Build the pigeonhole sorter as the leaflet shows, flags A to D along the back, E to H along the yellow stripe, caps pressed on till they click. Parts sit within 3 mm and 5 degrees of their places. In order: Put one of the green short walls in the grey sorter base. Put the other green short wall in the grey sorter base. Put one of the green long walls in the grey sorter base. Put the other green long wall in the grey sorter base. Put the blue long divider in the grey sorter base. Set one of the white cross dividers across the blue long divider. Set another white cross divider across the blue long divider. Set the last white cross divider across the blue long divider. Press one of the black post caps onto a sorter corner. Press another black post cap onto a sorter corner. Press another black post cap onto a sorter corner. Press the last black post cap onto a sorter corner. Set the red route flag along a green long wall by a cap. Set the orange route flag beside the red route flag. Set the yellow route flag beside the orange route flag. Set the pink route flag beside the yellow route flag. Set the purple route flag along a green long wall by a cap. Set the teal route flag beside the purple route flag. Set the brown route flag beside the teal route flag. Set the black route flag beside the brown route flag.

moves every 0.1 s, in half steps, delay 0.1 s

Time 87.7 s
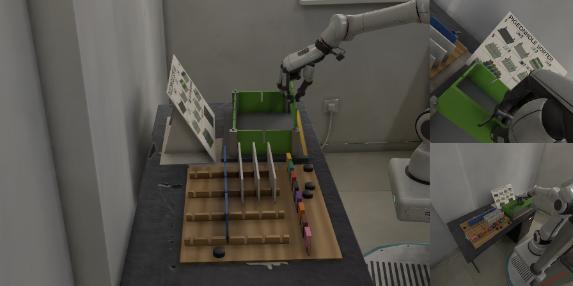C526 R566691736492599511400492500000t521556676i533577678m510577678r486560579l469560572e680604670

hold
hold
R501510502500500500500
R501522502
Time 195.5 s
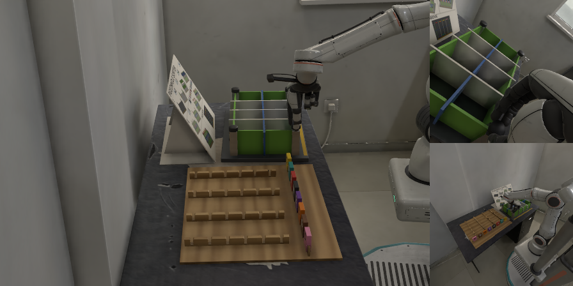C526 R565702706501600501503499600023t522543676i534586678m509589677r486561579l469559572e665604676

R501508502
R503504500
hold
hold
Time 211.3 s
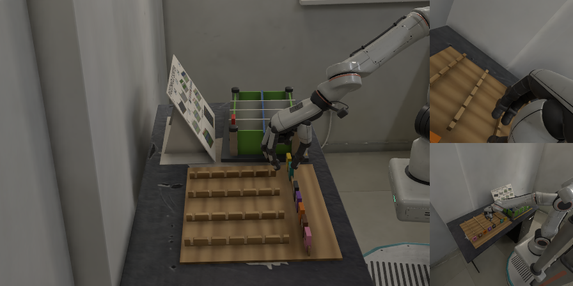C526 R550698623492600502400492500029t521541677i534591678m509592678r486557594l470555584e673603676

R534516411497498497500
R527522434
R515524463
R507520483
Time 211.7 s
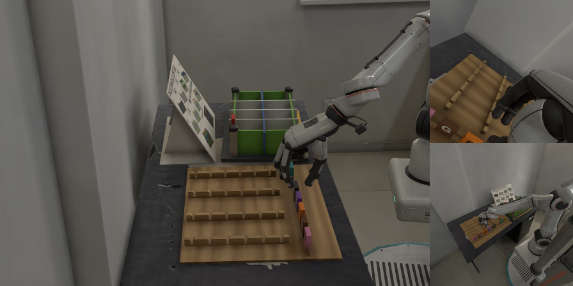C526 R557701604493600502400493499029t521541677i534591678m509592678r486557594l470555584e668604672

hold
R501500502497498500500
hold
hold
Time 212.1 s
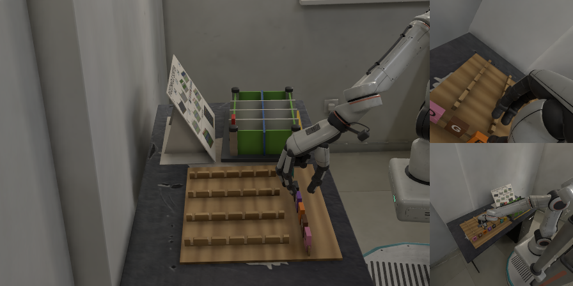C526 R558704602493600501400493498029t521541677i534591678m509592678r486557594l470555584e667604671

R501514502
R501530502
R503544503
R501550504
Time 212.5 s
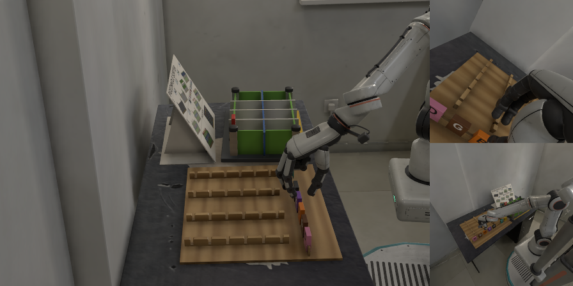C526 R558708601493600500400493498029t521541677i534591678m509592678r486557594l470555584e665604669

R500550503
R501548502t500504500i500496500m500497500
R501536502t500507500i500494500m500495500
R501524502i500494500m500495500
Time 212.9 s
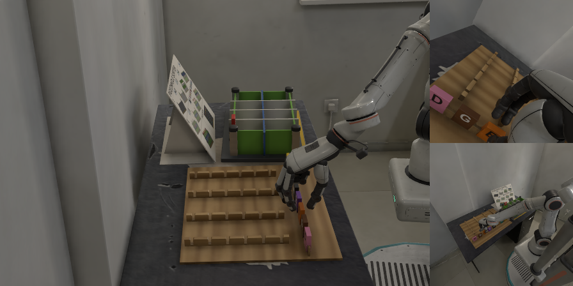C526 R558718602493600500400493498027t521542677i534590678m509591678r486557594l470555584e662605666

R501510502t500506500i500494500m500495500
Rt500506500i500494500m500495500
Rt500506500i500494500m500495500
R501496502t500501500i499498500m500495500
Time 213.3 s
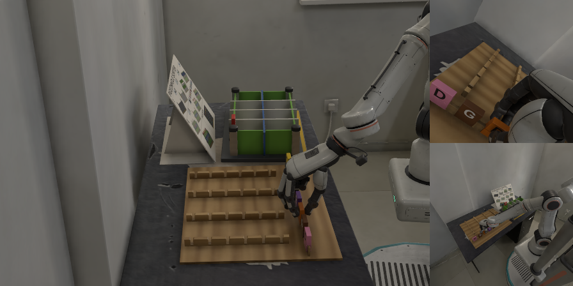C526 R558721602493600500400493498012t521550677i534582679m509584678r486557594l470555584e661605665

R500486503t500504499i499497499m500499500
R500472503t501509497i499495498m500498498r500500498l501500499
R501458502t502514496i499493498m500496498r500500496l501500496
R501452502499500498500t502516495i499492497m499494497r500500496
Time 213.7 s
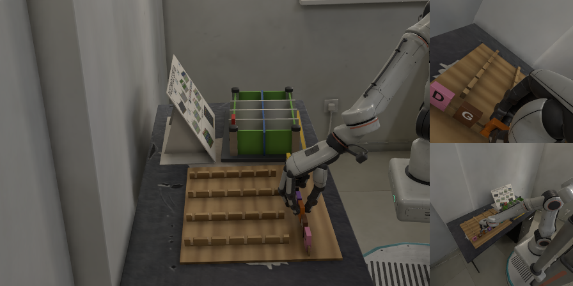C526 R558719602493600500400493498010t521551677i534581679m509582678r486557593l470555584e662605666

R501458502r500500496l501501496
R500468500r500500496l501501496
R501484502r500500496
R501494502i498493498r500501496l500501497
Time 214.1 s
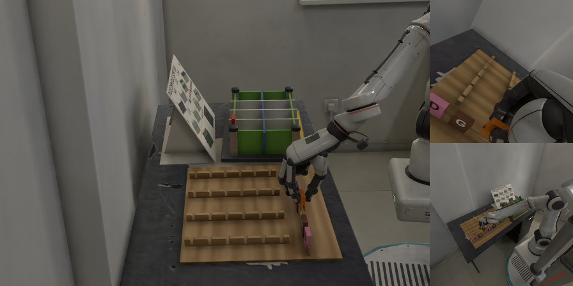C526 R558710602494600500400494498008t521552677i535580678m509582678r486557588l470556579e665604669

Rr500501496l500501497
hold
Rr499501497l500501497
hold
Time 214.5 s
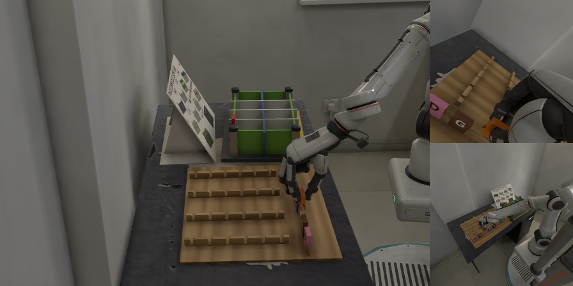C526 R558710602494600500400494498008t521552677i534581679m508582678r487557583l470558575e665604669

R500498503r499502498l500501498
hold
R500498503
Rr500502499l500501500
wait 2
R499486514
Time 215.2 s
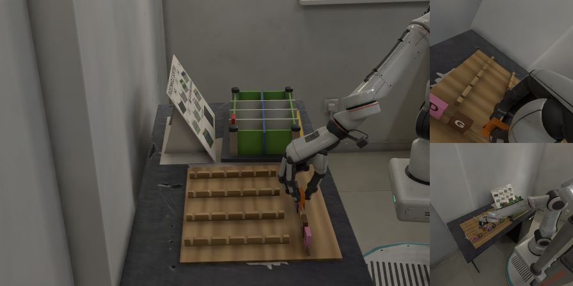C526 R558709602494600500400494498008t521552677i534581679m508582678r486561580l469560572e665604669

R495474531
R491470559
R486478581
R483482595500502500500
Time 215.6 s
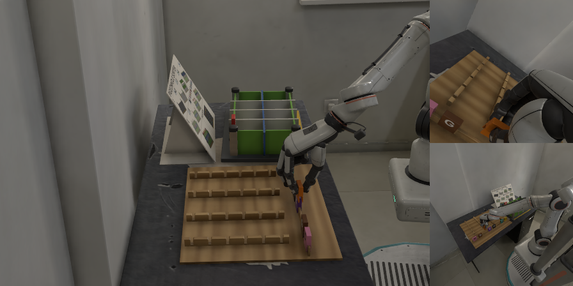C526 R556705608494600500400494498008t521552677i534581679m508582678r486561580l469560572e669604673

R481486599
R481488605501502502500
R481488605
R482488607501502502500
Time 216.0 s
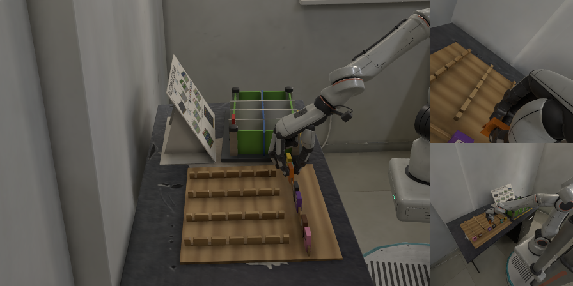C526 R552702630494600499400494499008t521552677i534581679m508582678r486561580l469560572e676604677

R482488607
R481490605501502502500
R479488606501504502500
R481488605
